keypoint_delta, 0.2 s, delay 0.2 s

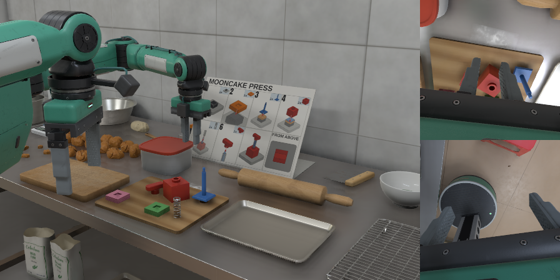R -203 274 705, 0 100 0, -13 0 -99, 110. L -55 422 1348, 0 100 1, 82 1 -57, 28. Base. Camera 575, 0 30 95, 100 0 0

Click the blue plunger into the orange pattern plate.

R500500500500500499500500499 L531498405499500497499501497 B500500500
